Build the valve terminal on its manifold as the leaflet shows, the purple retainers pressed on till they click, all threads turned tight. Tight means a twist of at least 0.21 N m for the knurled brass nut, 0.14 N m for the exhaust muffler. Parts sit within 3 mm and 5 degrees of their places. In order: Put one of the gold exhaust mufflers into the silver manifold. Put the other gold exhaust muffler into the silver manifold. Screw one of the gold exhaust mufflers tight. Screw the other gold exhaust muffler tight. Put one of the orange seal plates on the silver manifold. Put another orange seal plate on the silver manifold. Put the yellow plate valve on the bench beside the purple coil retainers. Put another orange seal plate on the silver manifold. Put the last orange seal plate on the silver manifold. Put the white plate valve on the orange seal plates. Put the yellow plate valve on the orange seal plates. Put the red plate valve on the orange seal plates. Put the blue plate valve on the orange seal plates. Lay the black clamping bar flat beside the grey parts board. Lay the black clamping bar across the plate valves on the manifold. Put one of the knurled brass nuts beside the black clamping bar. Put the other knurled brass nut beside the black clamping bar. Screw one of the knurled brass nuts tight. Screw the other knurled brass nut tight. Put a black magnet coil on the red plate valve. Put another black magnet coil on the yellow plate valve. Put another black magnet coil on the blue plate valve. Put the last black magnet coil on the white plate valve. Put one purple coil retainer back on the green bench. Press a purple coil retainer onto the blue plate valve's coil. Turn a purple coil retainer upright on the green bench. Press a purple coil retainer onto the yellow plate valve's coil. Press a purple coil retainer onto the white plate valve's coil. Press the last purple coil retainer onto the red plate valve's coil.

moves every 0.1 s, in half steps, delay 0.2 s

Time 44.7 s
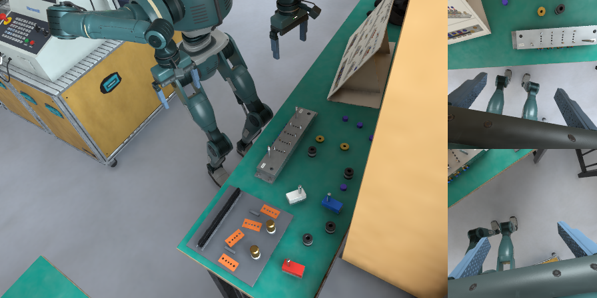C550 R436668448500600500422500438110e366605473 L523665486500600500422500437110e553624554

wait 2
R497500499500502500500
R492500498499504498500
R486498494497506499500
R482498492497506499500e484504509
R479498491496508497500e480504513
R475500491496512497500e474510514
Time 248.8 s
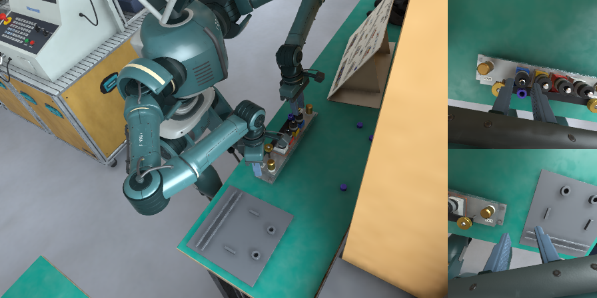C550 R489701398500600500490500401040e431645350 L526710460511599492441500419029e551625526

hold
hold
hold
hold
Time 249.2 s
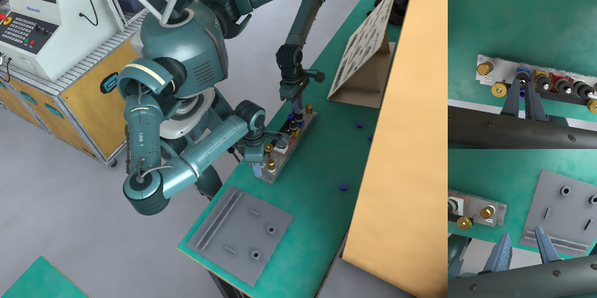C550 R489701398500600500490500401040e431645350 L526710460511599492441500419005e551625526

L500502500
L500508500
L500514500
L500516500
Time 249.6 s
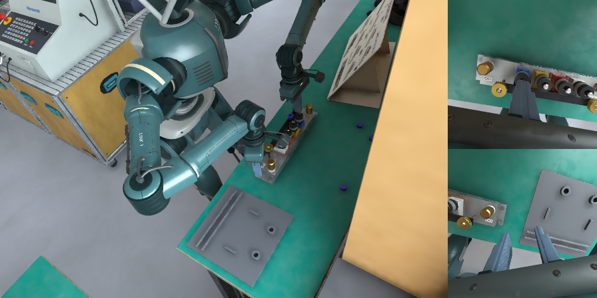C550 R489701398500600500490500401040e431645350 L526710460511599492441500419000e551625526

L500516500
L500516500
L500516500e502504495
Le502504495
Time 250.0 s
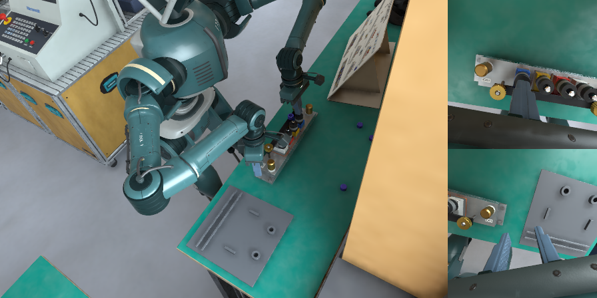C550 R489701398500600500490500401040e431645350 L526713460511599492441500419000e552627525

hold
L500508500
L500498500
L500490500
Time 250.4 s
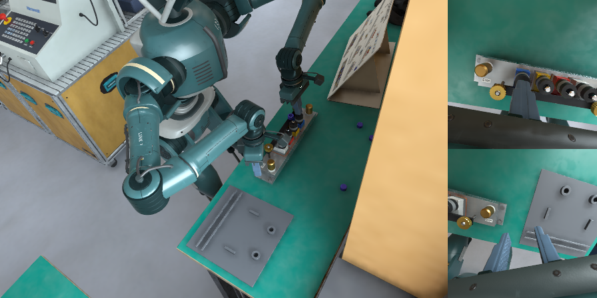C550 R488701398500600500490500401040e431644350 L526713460511599492441500419000e552626525

L500484500498500501532
L500488500
hold
hold
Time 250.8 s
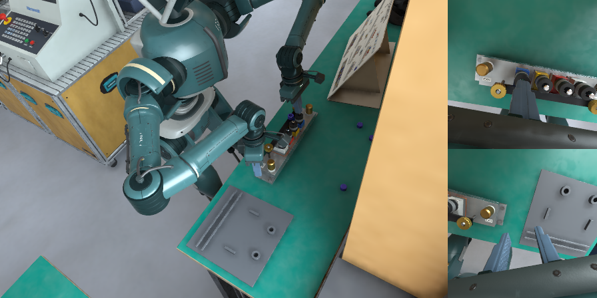C550 R489701398500600500490500401040e431645350 L526711460511599491441499419002e551625526

hold
hold
hold
L500508500
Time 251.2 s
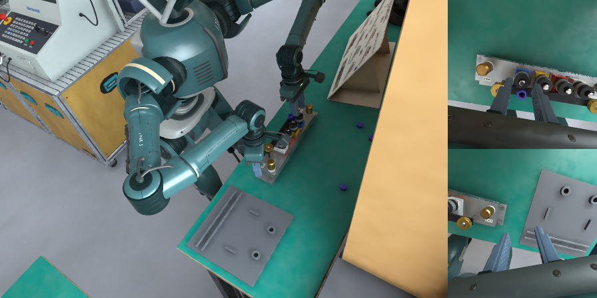C550 R489701398500600500490500401040e431644350 L526711460510599491441499419032e551625526

L500516500
L500520500
L502518499
L500510500
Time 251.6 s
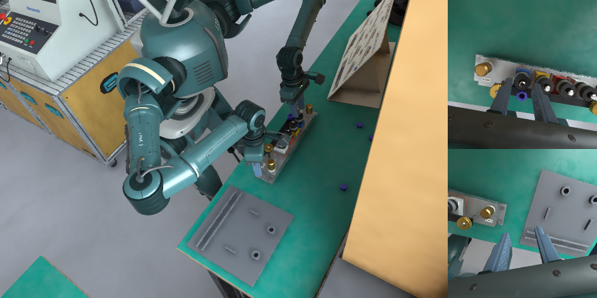C550 R489701398500600500490500401040e431644350 L526713460510599491441499419032e552626526

hold
hold
L500500500500500500479
hold
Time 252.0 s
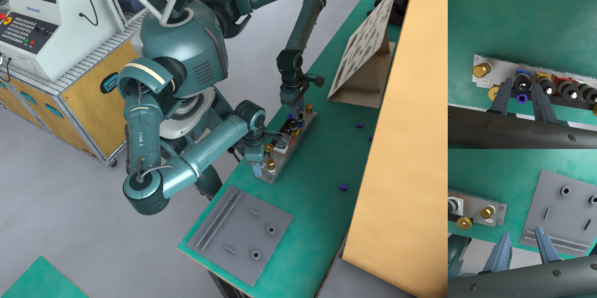C550 R489701398500600500490500401040e431644350 L526715460510599491441499419032e552628525

hold
hold
hold
L500496500
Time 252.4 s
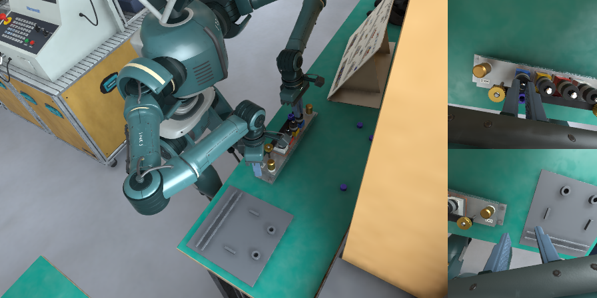C550 R489701398500600500490500401040e431644350 L526715460510599491441499419011e552628525

L500492500
hold
hold
hold
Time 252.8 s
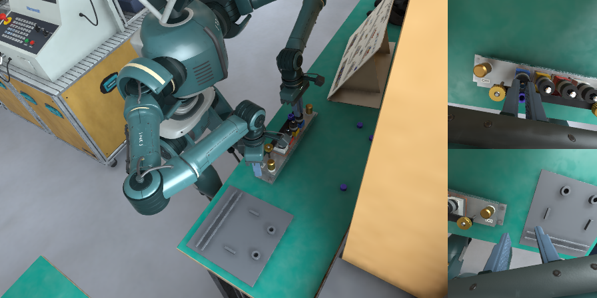C550 R489701398500600500490500401040e431644350 L526714460510599491441499419011e552627525

L500500500500500500509
hold
hold
hold
R506504515500500496500 L511490499501500502500
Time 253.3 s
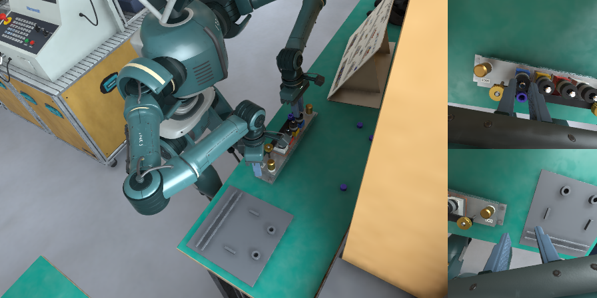C550 R489701398500600500490500401040e431644350 L526714460510599491441499419020e552627525

R518508542499498489500 L531472499
R530514572499498480488 L564466500504500503515
R541518598497496474500 L598478500505500504500e496490531
R547520613496496468500 L622490498505500504500
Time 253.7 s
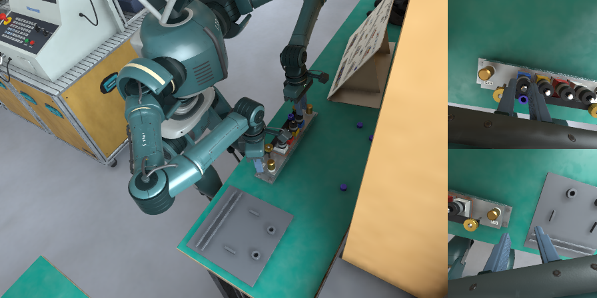C550 R491702403505600499490500400040e433645351 L531710460510599492441499419021e551626527

R550520618497496465500e609522546 L632496500503500505500
R549520621500494462500 L632504500504500507500
R549518621499494460500 L630512501506500506500
R549518621500494462500 L615536499505500504500
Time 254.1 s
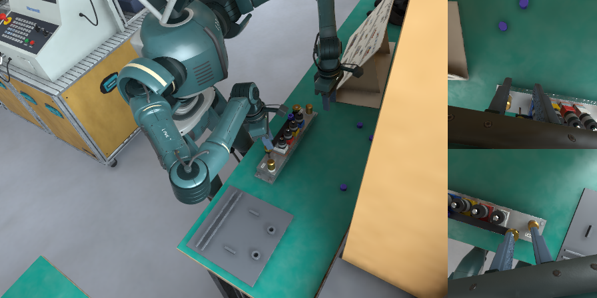C550 R501706426528596497493499400028e453650357 L556708459506600495441499419035e551626533

R549518621499496464500 L595572499505500504500
R545516614498496467500 L564596500505500504500
R540514599498496471500 L534600500504502503500e504556457
R528510569500498479500 L512576498
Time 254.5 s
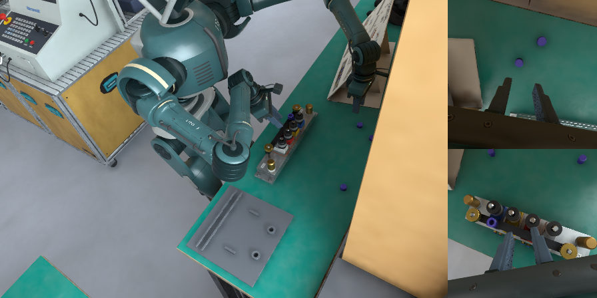C550 R511710452552586498497500400028e475657375 L578718459501600499442500419035e553634528

R513504532 L502540499
hold
R501500497 L498500501500500500500
hold
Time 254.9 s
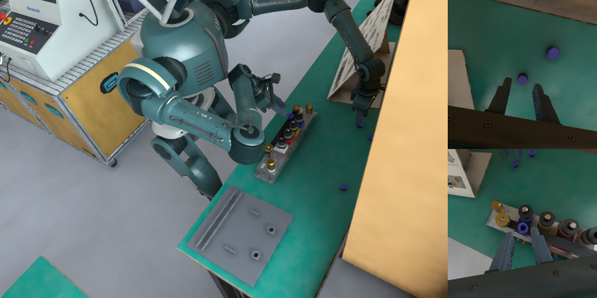C550 R515711464561579499498500400028e484662389 L581731459500600500441500419035e553643522

hold
R509518500
R518534499
R521538500
